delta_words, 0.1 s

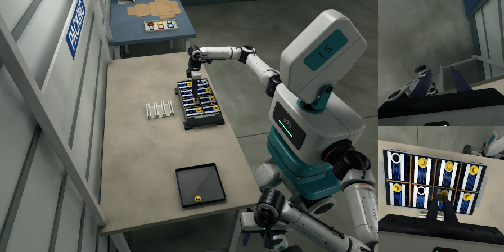R 22 912 1204, 0 100 -1, 19 -1 -98, 14. L 213 893 352, 0 100 0, -100 0 -3, 60. Base. Camera 1038, -1 70 72, 100 1 0

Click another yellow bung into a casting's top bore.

R left 11 down 5 away 54 tipaway 1 close 14 L right 0 B500500500
